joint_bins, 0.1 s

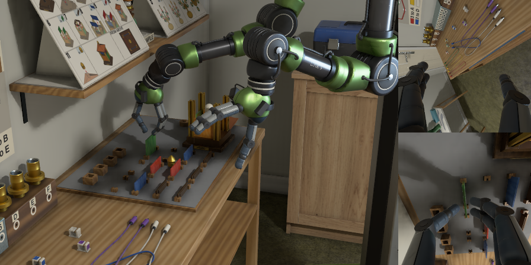R joints -13 22 59 -28 -49 -134, 639 -131 99, 0 0 -100, -94 34 0, 18, tips 0 -18 146, 12 17 147, -12 17 147. L joints 29 -7 121 1 -109 -5, 461 419 272, 65 29 -71, -65 -29 -71, 126, tips 0 75 145, 12 -74 147, -12 -74 147. Torso joints 749. Base. Camera 544 1641 790, -3 -93 -37, -100 3 0

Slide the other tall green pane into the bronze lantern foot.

128 130 120 125 134 132 35 128 128 128 128 128 128 128 128 128 128 128 128 128 128 128 255 128 128 128 128 128 128 128 128 128 128 128 128 128
